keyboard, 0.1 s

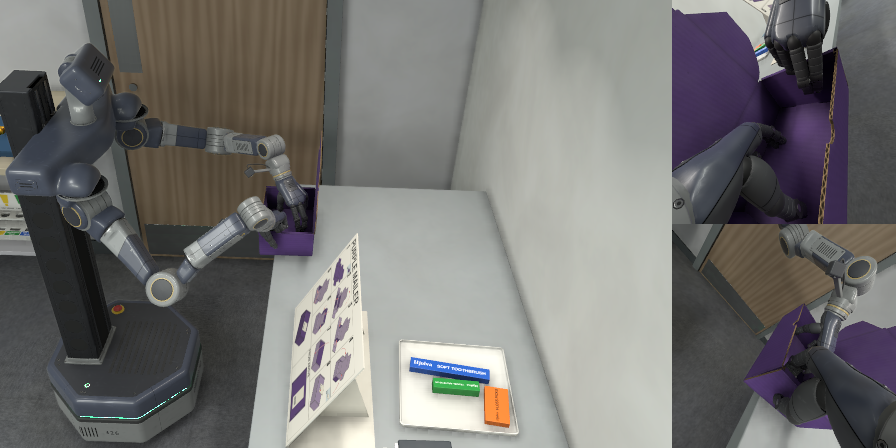R -133 1155 1453, 28 96 7, -2 -7 100, 14, tips 16 36 123, 23 66 125, 9 65 126, -10 44 56, -22 41 51. L -97 1185 1602, 1 100 -1, -65 1 76, 86, tips 15 5 124, 23 -96 125, 6 -97 124, -10 -40 65, -21 -39 58. Base. Camera 2001, 2 60 80, 100 -4 0

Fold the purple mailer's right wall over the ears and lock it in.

R> s1 i1 x14 L> x3
